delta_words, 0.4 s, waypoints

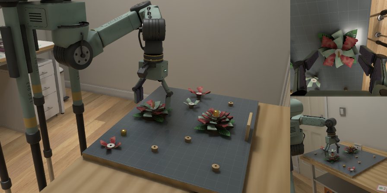R 26 378 848, 0 100 0, -87 0 50, 100. Base. Camera 449, 0 39 92, 100 0 0

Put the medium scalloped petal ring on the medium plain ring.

R right 46 up 27 away 39 ccw 3 open 3 B500500500
